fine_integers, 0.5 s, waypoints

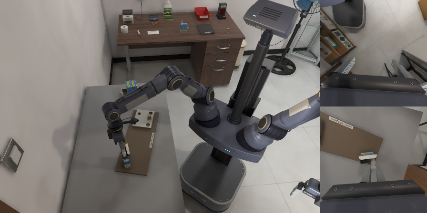R 579 -366 1018, 6 16 -99, 60 79 16, 13. L 376 421 1088, 0 0 -100, 0 100 0, 110. Base. Camera 936 130 1930, -55 -40 -73, -59 81 0
57909,-36618,101768,9903,29673,2706,1335,37643,42149,108843,-3,-31397,8,11000,0,0,0

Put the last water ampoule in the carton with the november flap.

57853,-36355,96243,9807,29553,2962,990,37633,42170,108835,-1,-31407,6,11000,2,7,-3
